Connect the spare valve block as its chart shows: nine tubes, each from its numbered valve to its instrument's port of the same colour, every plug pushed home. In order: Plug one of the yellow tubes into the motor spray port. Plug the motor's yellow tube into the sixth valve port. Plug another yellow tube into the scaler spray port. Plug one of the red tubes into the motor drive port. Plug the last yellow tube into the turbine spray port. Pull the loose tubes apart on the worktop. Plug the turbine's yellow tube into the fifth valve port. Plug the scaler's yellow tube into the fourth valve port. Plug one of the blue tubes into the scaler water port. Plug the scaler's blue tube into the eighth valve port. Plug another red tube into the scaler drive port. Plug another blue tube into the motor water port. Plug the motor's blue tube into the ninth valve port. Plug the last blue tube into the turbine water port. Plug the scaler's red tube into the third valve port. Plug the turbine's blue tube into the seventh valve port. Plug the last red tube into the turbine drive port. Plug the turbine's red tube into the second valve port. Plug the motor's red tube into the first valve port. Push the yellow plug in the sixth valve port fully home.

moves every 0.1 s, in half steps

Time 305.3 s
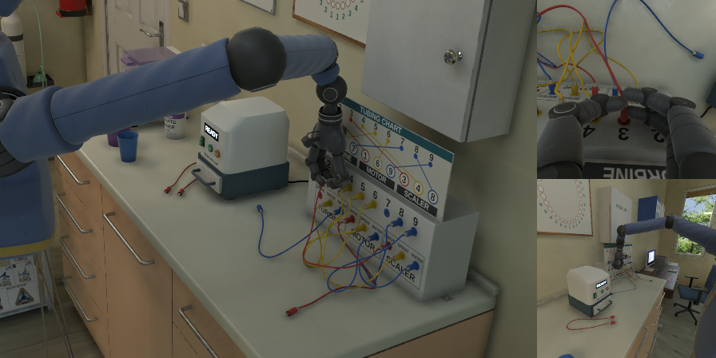C525 R551709686505600503448500585000t500487659i515504660m485512660e497597589

R508496508t500504498i500497498m500495498
R511496509
R508498508
R506498507
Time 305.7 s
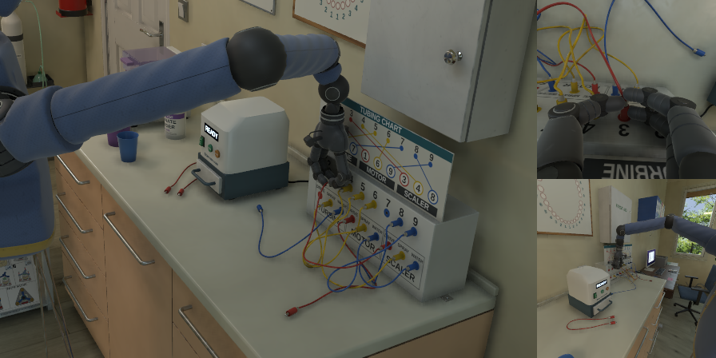C525 R552708687505600503448500585000t500486659i515504661m485512661e497597590

Rt500506496i500496497m500494497
hold
hold
R499498502t500507496i500494497m500493497
hold
